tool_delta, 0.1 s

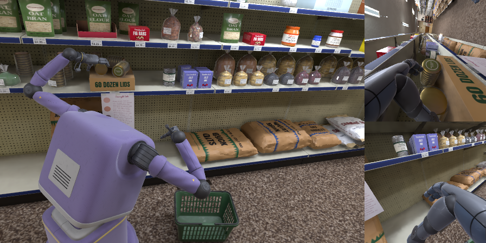R -24 750 1234, -64 59 49, 57 -6 82, 83, tips 17 -11 104, 26 92 107, 7 92 107. L -496 444 1473, 5 69 73, -92 31 -23, 83, tips 17 24 97, 26 -105 98, 7 -105 98. Camera 1539, 4 47 88, 100 -9 0

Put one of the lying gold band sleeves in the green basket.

R500500500 L492494508499498499500t500500500i500500500m500500500
